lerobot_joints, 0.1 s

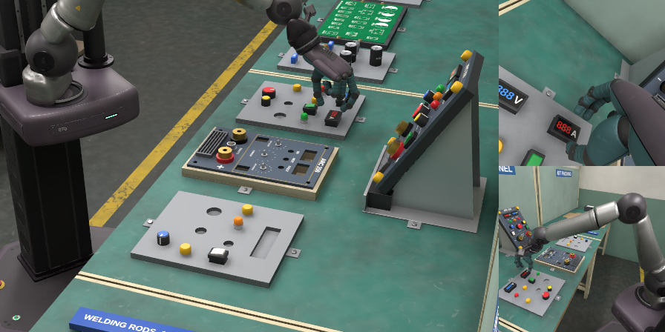R joints -48 35 0 80 -15 29 22, 495 463 62, 0 -1 -100, 81 59 0, 38, tips 14 21 124, 24 73 125, 7 74 125, -10 40 66, -21 39 59. Torso joints 520. Base. Camera 1744 -600 870, -71 48 -51, 56 83 0
{"j1.pos": -47.8, "j2.pos": 35.4, "j3.pos": -0.3, "j4.pos": 79.9, "j5.pos": -14.6, "j6.pos": 29.1, "j7.pos": 21.9, "grip.pos": 39, "thumb_x.pos": 14.4, "thumb_y.pos": 20.6, "thumb_z.pos": 124.1, "index_x.pos": 24.2, "index_y.pos": 73.4, "index_z.pos": 125.3, "middle_x.pos": 6.6, "middle_y.pos": 73.5, "middle_z.pos": 125.4, "ring_x.pos": -9.6, "ring_y.pos": 40.4, "ring_z.pos": 65.9, "little_x.pos": -21.1, "little_y.pos": 38.7, "little_z.pos": 59.0, "t1.pos": 519.7, "forward.pos": 0.0, "left.pos": 0.0, "turn_left.pos": 0.0}

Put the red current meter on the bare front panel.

{"j1.pos": -47.2, "j2.pos": 36.3, "j3.pos": 0.6, "j4.pos": 79.6, "j5.pos": -14.2, "j6.pos": 28.1, "j7.pos": 20.9, "grip.pos": 40, "thumb_x.pos": 14.5, "thumb_y.pos": 20.3, "thumb_z.pos": 124.1, "index_x.pos": 24.2, "index_y.pos": 73.5, "index_z.pos": 125.3, "middle_x.pos": 6.6, "middle_y.pos": 73.6, "middle_z.pos": 125.3, "ring_x.pos": -9.7, "ring_y.pos": 40.4, "ring_z.pos": 65.9, "little_x.pos": -20.8, "little_y.pos": 38.8, "little_z.pos": 59.2, "t1.pos": 519.7, "forward.pos": 0.0, "left.pos": -0.1, "turn_left.pos": 0.0}
